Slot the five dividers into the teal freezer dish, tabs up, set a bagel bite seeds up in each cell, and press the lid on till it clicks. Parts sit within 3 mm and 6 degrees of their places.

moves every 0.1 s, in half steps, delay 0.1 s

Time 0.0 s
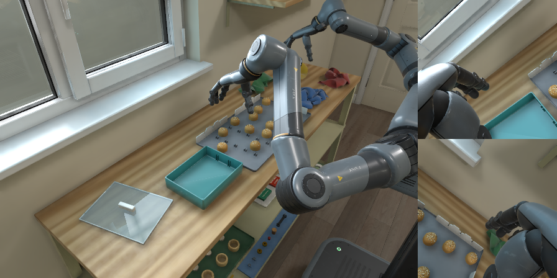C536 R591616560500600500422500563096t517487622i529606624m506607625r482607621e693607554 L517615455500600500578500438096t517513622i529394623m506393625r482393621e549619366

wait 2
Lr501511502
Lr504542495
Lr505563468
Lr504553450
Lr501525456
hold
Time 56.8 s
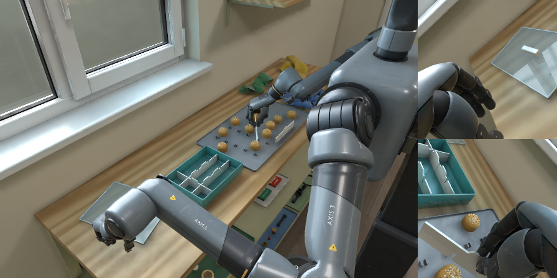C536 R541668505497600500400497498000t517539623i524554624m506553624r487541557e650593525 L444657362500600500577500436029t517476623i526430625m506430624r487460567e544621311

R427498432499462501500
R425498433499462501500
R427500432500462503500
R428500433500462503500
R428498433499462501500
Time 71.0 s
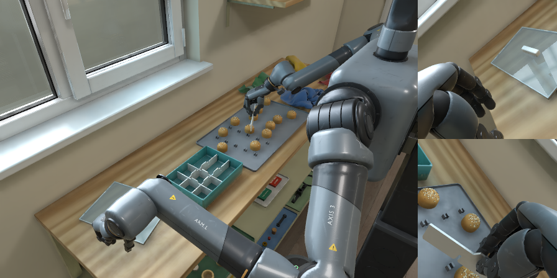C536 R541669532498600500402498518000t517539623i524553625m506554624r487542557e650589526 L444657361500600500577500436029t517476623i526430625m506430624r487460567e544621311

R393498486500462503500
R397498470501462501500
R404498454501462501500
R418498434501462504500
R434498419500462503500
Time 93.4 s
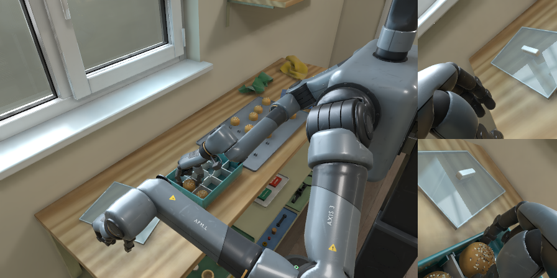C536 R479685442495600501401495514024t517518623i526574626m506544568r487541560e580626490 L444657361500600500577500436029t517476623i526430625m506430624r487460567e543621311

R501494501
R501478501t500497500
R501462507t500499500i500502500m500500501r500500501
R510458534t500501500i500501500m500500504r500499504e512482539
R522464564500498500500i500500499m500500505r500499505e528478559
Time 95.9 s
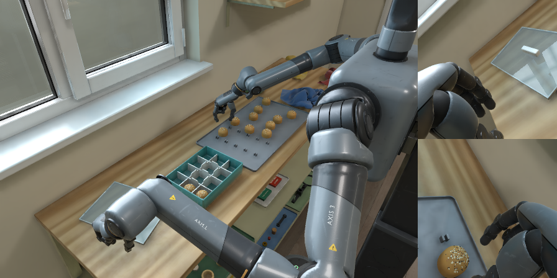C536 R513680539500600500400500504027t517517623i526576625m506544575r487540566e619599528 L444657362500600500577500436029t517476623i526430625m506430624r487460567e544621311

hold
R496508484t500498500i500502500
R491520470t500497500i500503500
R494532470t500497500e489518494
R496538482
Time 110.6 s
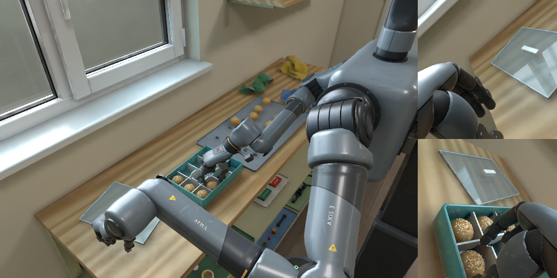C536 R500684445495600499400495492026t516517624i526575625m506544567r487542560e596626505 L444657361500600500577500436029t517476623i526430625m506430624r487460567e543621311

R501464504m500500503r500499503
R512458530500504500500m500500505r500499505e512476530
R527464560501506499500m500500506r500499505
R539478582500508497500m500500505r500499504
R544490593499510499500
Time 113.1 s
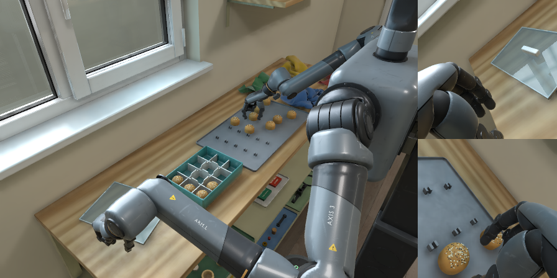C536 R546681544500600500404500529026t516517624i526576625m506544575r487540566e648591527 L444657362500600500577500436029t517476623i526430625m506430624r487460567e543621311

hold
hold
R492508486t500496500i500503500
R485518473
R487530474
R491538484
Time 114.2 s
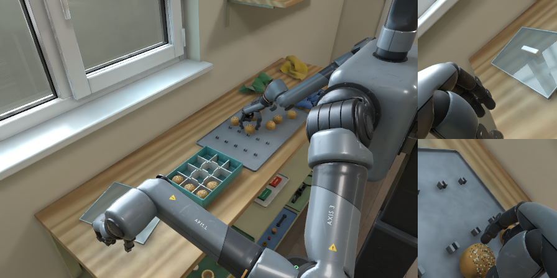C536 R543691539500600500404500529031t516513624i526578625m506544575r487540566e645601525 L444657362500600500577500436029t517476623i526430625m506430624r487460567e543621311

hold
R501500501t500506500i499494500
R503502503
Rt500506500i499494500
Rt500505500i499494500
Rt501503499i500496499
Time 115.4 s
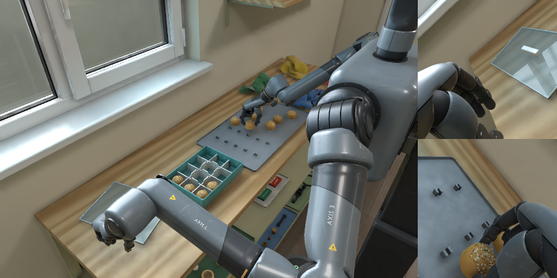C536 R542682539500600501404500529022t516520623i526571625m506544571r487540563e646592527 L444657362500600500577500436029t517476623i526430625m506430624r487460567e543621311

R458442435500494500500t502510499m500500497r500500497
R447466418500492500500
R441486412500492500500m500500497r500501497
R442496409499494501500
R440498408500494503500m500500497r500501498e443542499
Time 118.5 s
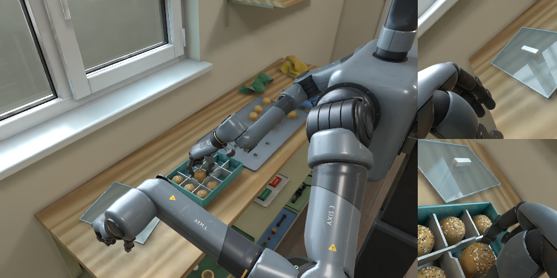C536 R488685455495600501400495505023t517518623i526571625m506544566r487542559e590623503 L444657361500600500577500436029t517476623i526430625m506430624r487460567e543621311

Rt501503500
R500500500m500500502r500500502
Rm500500502
hold
Rt500502500i500497500
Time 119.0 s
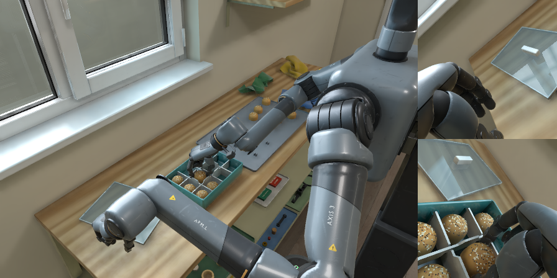C536 R488686455495600501400495505023t517518624i526572625m506544569r487541562e590624503 L444657361500600500577500436029t517476623i526430625m506430624r487460567e543621311

R500498500t500501500i500499500m500500499
Rt500499500i500501500
R500496500t500499500i500501500
Rt500498500i500502500
R501496501t500498500i500502500
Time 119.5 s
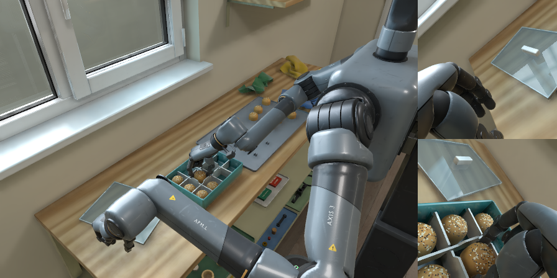C536 R488686454495600501400495505025t517517624i526573626m506544569r487541562e590623503 L444657361500600500577500436029t517476623i526430625m506430624r487460567e543621311

R501494501t500499500i500503500m500500501r500500501
R500478500t500501500m500500503r500499502
R501460504r500499502
R512454533499498499500i500499499m500500504r500499503
R524460563m500500503e533464552
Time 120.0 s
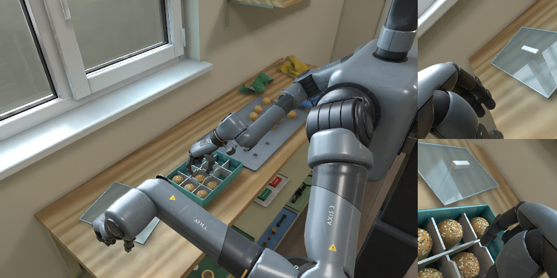C536 R488681455494600501400494505027t517517624i526576626m506544571r487541563e590622504 L444657361500600500577500436029t517476623i526430625m506430624r487460567e543621311

R533474590500496497500r500500502
R538490601
R540498606499496499500m500500501r500500501
R540500606499496499500
R540500609500496497500e556454541
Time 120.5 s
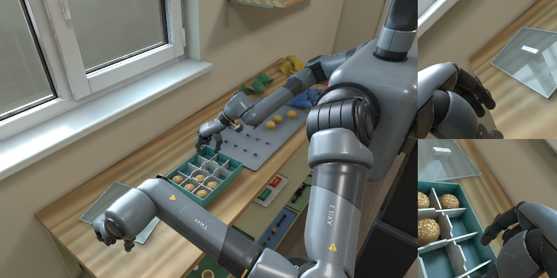C536 R497675478496600500400496502026t517517624i526575625m506544574r487540566e603613518 L444657362500600500577500436029t517476623i526430625m506430624r487460567e543621311

R538500607500496497500e550450535
R538500607501496499500e547452530
R541502607501496499500
R541500607500496497500
R538498607499496499500
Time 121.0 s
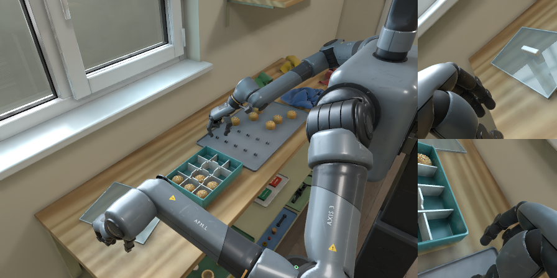C536 R508675509497600500400497498026t517517624i526575625m506544575r487540566e619598528 L444657362500600500577500436029t517476623i526430625m506430624r487460567e543621311

R538500607499496499500
R538500607500496497500
R540500606
R540500606501496499500
R538502604500496497500
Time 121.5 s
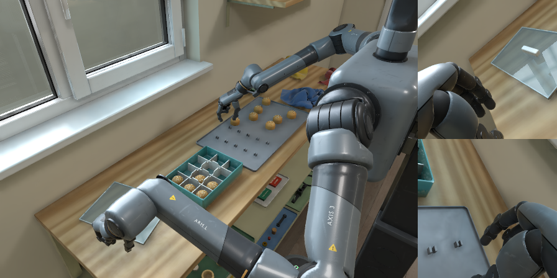C536 R519675538499600500400498494026t517517624i526575625m506544575r487540566e623587531 L444657361500600500577500436029t517476623i526430625m506430624r487460567e543621311

R537502597500496497500
R533510584
R528520570501498499500
R519526546501498499500
R511528526500498497500
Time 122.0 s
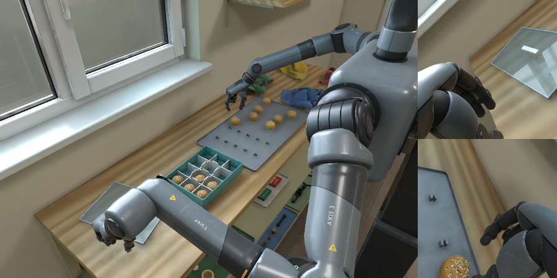C536 R527678561499600500400499491026t517517624i526575625m506544575r487540566e623591530 L444657362500600500577500436029t517476623i526430625m506430624r487460567e543621311

R505520511
hold
hold
hold
R496508484t500496500i500504500e496494501
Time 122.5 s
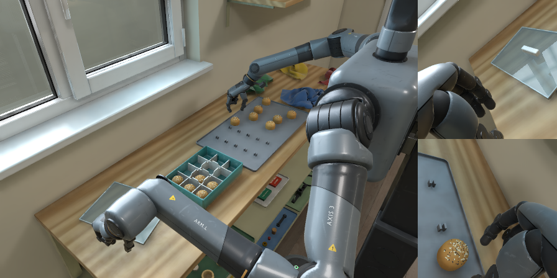C536 R528681563500600500400500491026t517517624i526575625m506544575r487540566e621593530 L444657361500600500577500436029t517476623i526430625m506430624r487460567e543621311

R492516469
R492528466
R495538474
R498540486
R499532496
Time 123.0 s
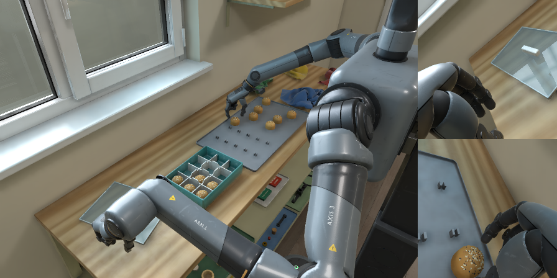C536 R527687557501600500400501491031t517514624i526579625m506544575r487540566e620594529 L444657361500600500577500436029t517476623i526430625m506430624r487460567e543621311

R500518500
hold
R500498500501500501500
hold
R501500501
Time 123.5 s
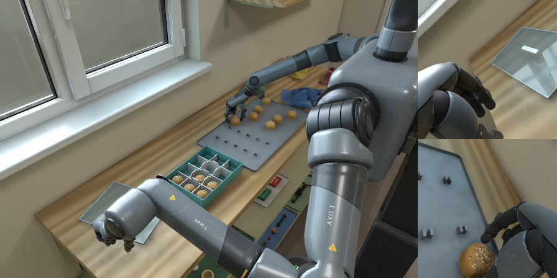C536 R526691556500600500400500491031t517514624i526579625m506544575r487540566e619597528 L444657361500600500577500436029t517476623i526430625m506430624r487460567e543621311

hold
Rt500504500i500498500
R500502500t500506500i500495500
Rt500506500
Rt500505500i500496500
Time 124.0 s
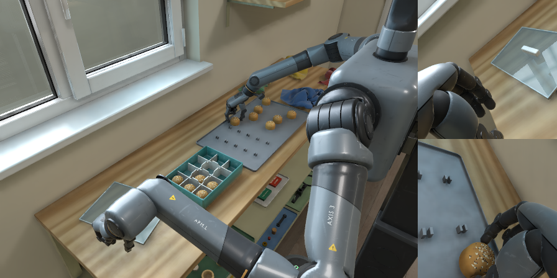C536 R526691556500600500400500491025t517518624i526575625m506544575r487540566e619597528 L444657361500600500577500436029t517476623i526430625m506430624r487460567e543621311

Rt500504500i500496500
Rt500501500i500498500
R501498501t501505499i500494499m500500498r500500498
R501480501t501509498i499491498m500500497r500500497
R499458499t501510498i499491498
R495434491t501511498i499490498m500500497r500500497e518454510
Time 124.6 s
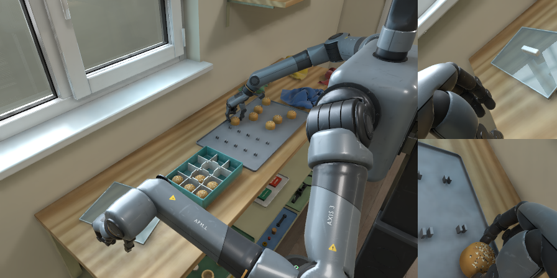C536 R527689556500600500400500491022t517520623i526573625m506544572r487540564e621595529 L444657362500600500577500436029t517476623i526430625m506430624r487460567e543621311

R492420480i499490498m500500497r500500497e517442512
R476424454499500501500m500500497
R461444427m500500497r500500497
R450470410499500501500
R446488405m500500497r500501497
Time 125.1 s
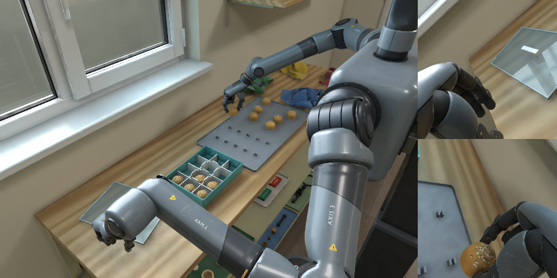C536 R521671545499600500400499491020t516521623i526572624m506544568r487540560e622584531 L444657361500600500577500436029t517476623i526430625m506430624r487460567e543621311

R446498400499502501500
R447500401500502503500m500500497r500501498
R447500401
R447500401
R446500402500502503500i499490498m500501499r500501499e455538485
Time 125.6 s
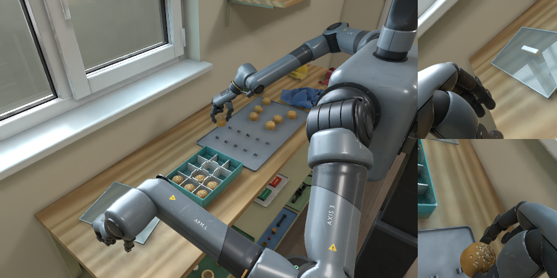C536 R508671521498600500400498492020t516521623i526572624m506544565r487541557e615589530 L444657361500600500577500436029t517476623i526430625m506430624r487460567e543621311

R446502402e452534482
R446500402500502503500e448534477
R446498402
R449498402
R449500402500500503500
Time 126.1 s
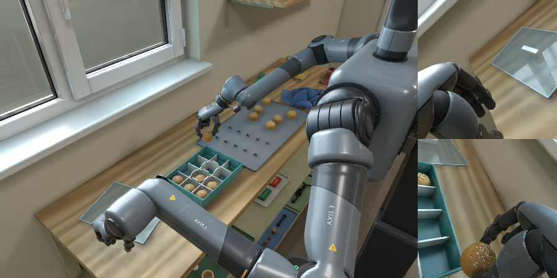C536 R492671492497600500400497493021t516521623i526572624m506545564r486542556e598601522 L444657361500600500577500436029t517476623i526430625m506430624r487460567e543621311

R449500405500502503500
R451502411
R460508423e449520458
R468516437500500503500e461518462
R476524457e474520467
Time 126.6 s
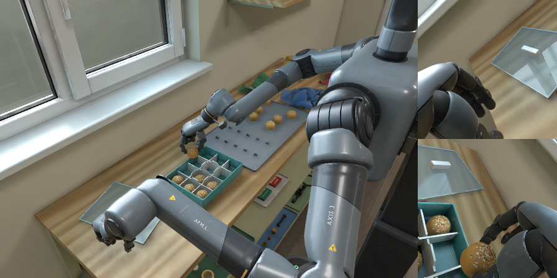C536 R479672469496600500400496494021t516521623i526572624m506545564r486542556e584608510 L444657361500600500577500436029t517476623i526430625m506430624r487460567e543621311

R487526474e485518476
R495518489
R500506497
hold
Rt503510498
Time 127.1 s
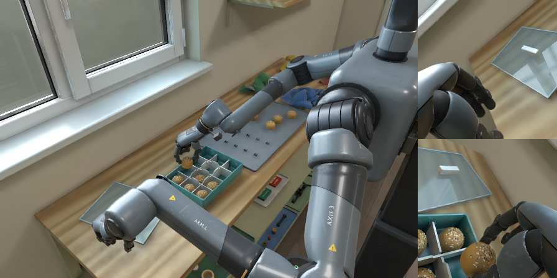C536 R476677464495600500400495494021t516521623i526572624m506545564r486542556e581610507 L444657361500600500577500436029t517476623i526430625m506430624r487460567e543621311

R500504500t503508499i499491499
R500520500t503506499i499493499
R501536499500502500500t502505499i499494499r500500501
R501538499t501504500i499495499m500500501
R501530499t501504500i500496499m500499502r500500502
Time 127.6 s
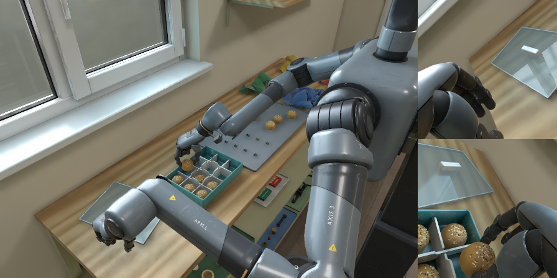C536 R477682464495600500400495495022t517520623i526572625m506545564r486542557e582614505 L444657361500600500577500436029t517476623i526430625m506430624r487460567e543621311

R501516501t501504500m500499503r500499503
Rt501504500i500497500m500499503
Rm500500503r500499503
Rt500503500i500497500m500500503
Ri500498499m500500501
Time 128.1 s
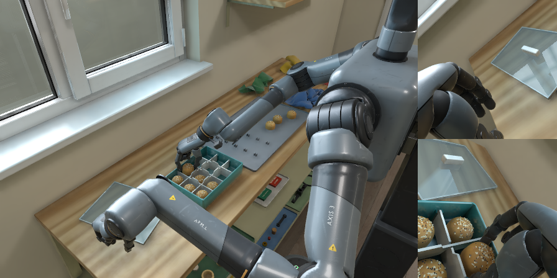C536 R477685464495600500400495495022t518520624i526573625m506544568r487541561e582615504 L444657361500600500577500436029t517476623i526430625m506430624r487460567e543621311

Rt500501500i500499500m500500499r500500499
R500498500t500499500i500501500
R500496500i500501500
Rt500498500i500502500
R500496500
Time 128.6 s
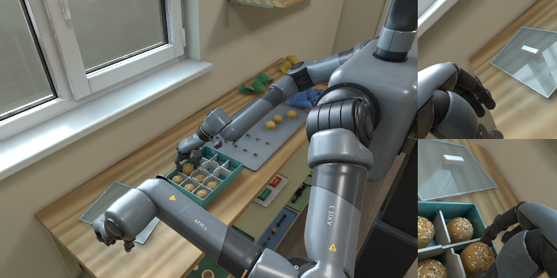C536 R477685464495600500400495495024t517519624i526575625m506544567r487541560e582615504 L444657361500600500577500436029t517476623i526430625m506430624r487460567e543621311

R500494500t500498500i500501500m500500501r500500501
R500478500m500500504r500499503
R506462506i500499500m500500505r500499505
R529458528500502500500m500500505e526474539
R555466550500506500500t500500499m500500504r500500503e551474557
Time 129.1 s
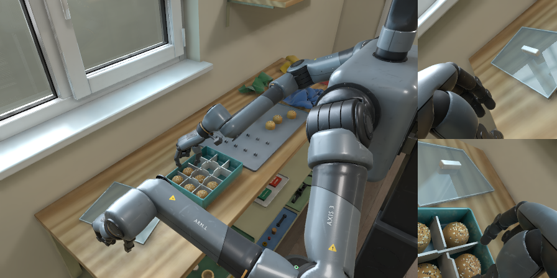C536 R477680464495600500400495495026t517517624i526576625m506544571r487540563e582613506 L444657361500600500577500436029t517476623i526430625m506430624r487460567e543621311

R573480568499508499500r500500502e571482560
R583492576500508497500e582486555
R584498577500508497500e586484548
R584500577499508499500e589480542
R584502577499508499500
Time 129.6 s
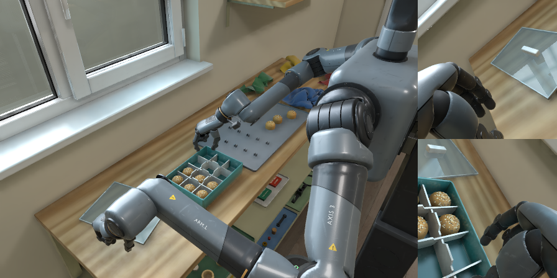C536 R495675481495600501400495502026t517517623i526575625m506544575r487540566e601608520 L444657362500600500577500436029t517476623i526430625m506430624r487460567e543621311

R586502579500508497500
R584502577500508497500
R583502579500510497500
R583500579500510497500e580458512
R584500577500508497500e576452508
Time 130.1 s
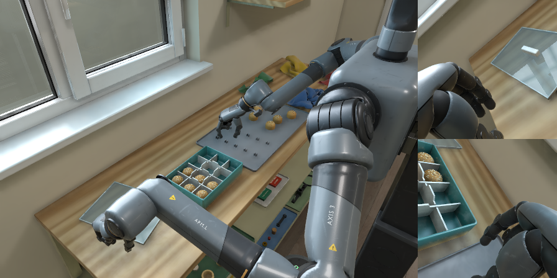C536 R520675504497600501401496511026t517517623i526575625m506544575r487540566e630598528 L444657362500600500577500436029t517476623i526430625m506430624r487460567e543621311

R584502577500508497500e576450502
R583502576499508499500
R584500577499508499500
R583500579500508497500
R583500579500510497500
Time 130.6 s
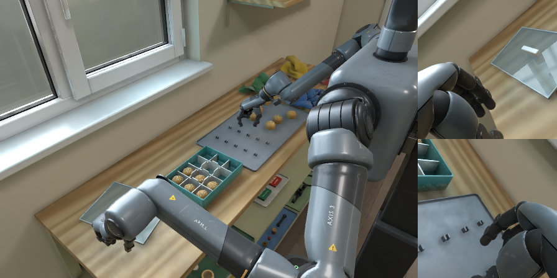C536 R543675525498600501402498518026t517517623i526575625m506544575r487540566e649586527 L444657362500600500577500436029t517476623i526430625m506430624r487460567e543621311

R583502576499510499500
R582502574499508499500
R576504571500508497500
R565510563500508497500
R554518551
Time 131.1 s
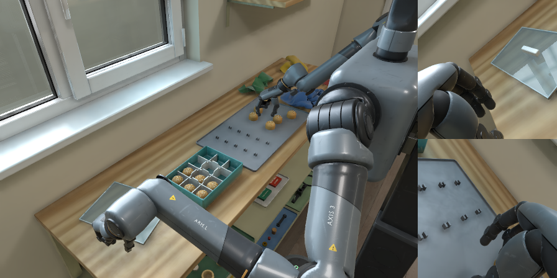C536 R564675545499600500403499526026t517517623i526575625m506544575r487540566e659576523 L444657361500600500577500436029t517476623i526430625m506430624r487460567e543621311

R537528534499504499500
R522530520500504500500
R510520507
hold
hold
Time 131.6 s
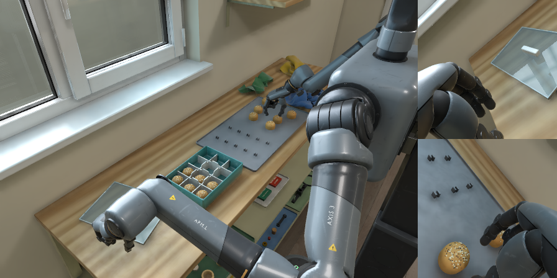C536 R571681552500600500404500529026t517517623i526575625m506544575r487540566e660577522 L444657362500600500577500436029t517476623i526430625m506430624r487460567e543621311

hold
hold
R492508488t500497501i501504500
R485518476
R485532476t500497500
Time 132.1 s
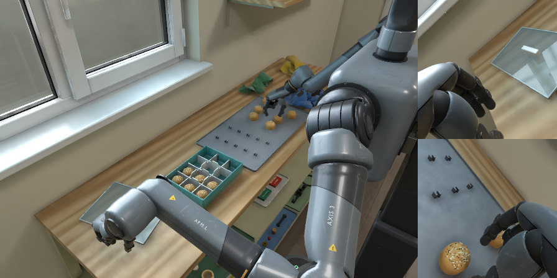C536 R570682550500600500404500529028t517515624i526577625m506544575r487540566e660580522 L444657361500600500577500436029t517476623i526430625m506430624r487460567e543621311

R491538484
R496538493
R499530499
R500516500
hold
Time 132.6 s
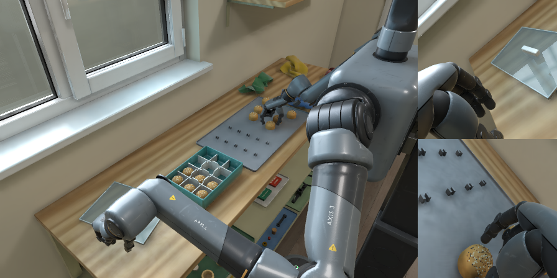C536 R568690547500600500404500529031t517513623i526579625m506544575r487540566e659588522 L444657362500600500577500436029t517476623i526430625m506430624r487460567e543621311

R500500500
hold
Rt500504500i500497500
Rt500506500i500495500
R503502500
Rt500504500i500494500
